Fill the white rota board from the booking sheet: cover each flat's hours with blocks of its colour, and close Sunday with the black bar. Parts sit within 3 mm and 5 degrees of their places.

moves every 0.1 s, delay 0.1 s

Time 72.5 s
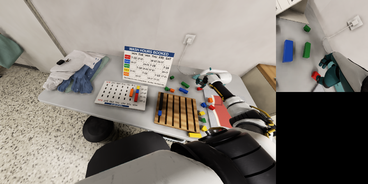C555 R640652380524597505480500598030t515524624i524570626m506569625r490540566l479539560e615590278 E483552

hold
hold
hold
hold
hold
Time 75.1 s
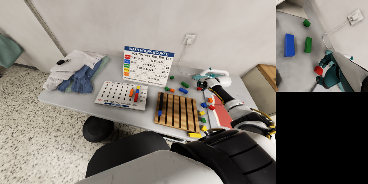C555 R644656377525597503486500599034t515522624i524571626m506571625r490540566l479539560e615591276 E483552

R505511506
R502512502
R500512500
hold
R499501498
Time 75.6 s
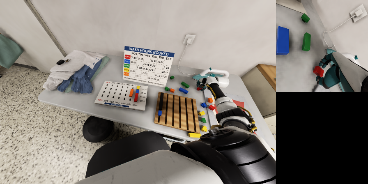C555 R647662381525597503486501599034t515522624i524571626m506571625r490540566l479539560e607597284 E483552

R499498498
hold
hold
Rt500505500i500494500m500495500
hold
Rt500505500i500494500m500495500
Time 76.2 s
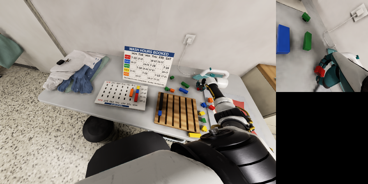C555 R647663381526597503486500599029t515525624i524568626m506569625r490540566l479539560e607597284 E483552

Rt500504500i500493500m500495500
Rt500504500i500494500m500495500
Rt500499500i500499499m500495500
Rt501504499i499496499m500499499
Rt502512497i499494498m500497498r500501498l500501498
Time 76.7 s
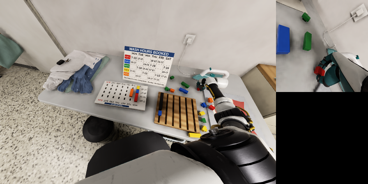C555 R647663381526597503486500599021t514526625i524562626m506563626r490540566l479539560e607597284 E483552

Rt502519495i499491498m500495497r500500497l501500497
Rt502519495i499490497m499493497r500500497l501500497
Rm499492497r500500497l501501497
R499496499i498489497r500500497l501500498
R499486499r500500497l500500498
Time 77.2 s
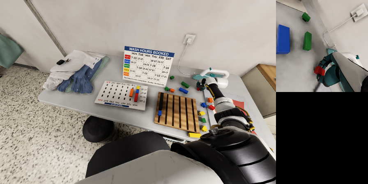C555 R647663381526597503486500599019t515529624i525562626m506563625r490540562l479539556e607597284 E483552

R497474498500499500500r500500497l500500498
R489466495500497501500
R477466492499495501500r500501497l500501498
R462473488498493502500
R452481486498491503500
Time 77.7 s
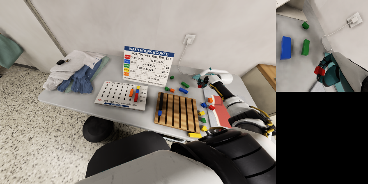C555 R641651379525597504482501598019t515528624i524562626m506563625r490541558l479540553e615590278 E483552

R446488484497490504500r499501499l500501499
R445492484497489504500
R443496484498489504500
R443498485498488504500r500502499
R444499486498488503500
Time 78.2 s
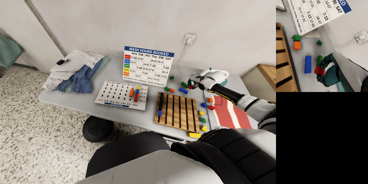C555 R615648372519598504464503593019t515528624i524562626m506563625r490542557l478541551e624573272 E483552

R444498487499488503500
R444498489500487504500
R443498491500486504500
R443499494500486504500
R442500497501485503500
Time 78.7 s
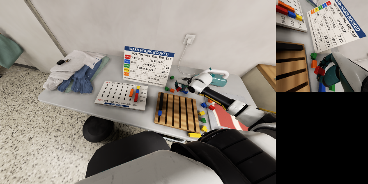C555 R587648367513599506445502583019t515528624i524562626m506563625r490543556l478541551e622582270 E483552

R443500500502484503500
R443499503502484503500
R444499508503483504500
R445499511504482504500
R448500514505482504500
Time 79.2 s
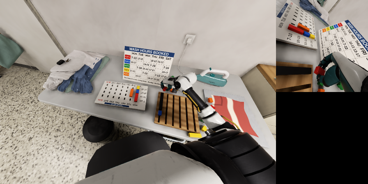C555 R559648368505599512424496565019t515528624i524562626m506563625r490543556l478541551e603609272 E483552

R453500516506483503500
R463499515506485503500
R473499511505489502500
R485499505503494502500
Ri498489496m500493498
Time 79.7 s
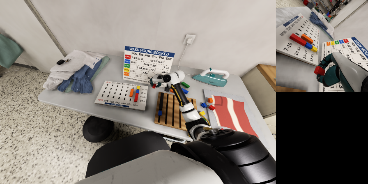C555 R541649375496598521411487543019t515528624i524562626m506563625r490543556l478541551e582620280 E483552

hold
hold
hold
hold
R500498500
R501498500
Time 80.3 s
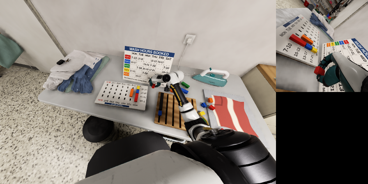C555 R540649375495598521411486543019t514528624i524561626m507563625r490543556l478541551e581620281 E483552

hold
hold
hold
B500500501
B500500510
B500500527
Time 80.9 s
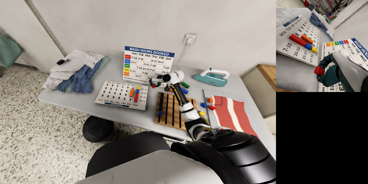C555 R540649376495598521411486543019t514528624i524561626m507563625r490543556l478541551e581620281 E483552

B500500544
R499499499500500499500 B500500557
B500500563
B500500562
B500500554
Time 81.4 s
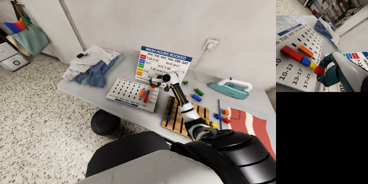C555 R540649375496598521411487543019t514528624i524561626m507563625r490543556l478541551e581620281 E483552

B500500540
B500500522
hold
R500498499
hold
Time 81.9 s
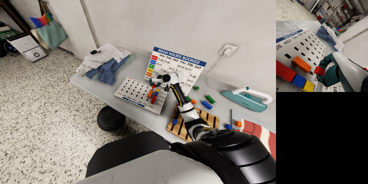C555 R540649375496598521411487543019t514528624i524561626m507563625r490543556l478541551e581620281 E483552

hold
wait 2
R498500500500501501500
R496502501499502501500
R496503501499502501500
R496503501499502501500
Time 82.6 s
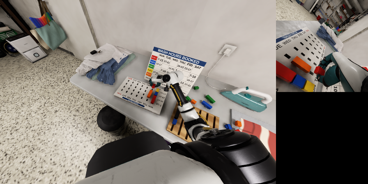C555 R540650376495598521411486544019t514528624i524561626m507563625r490543556l478541551e580621281 E483552

R498504500
R499504499
R500504499
R500505498
R499505499
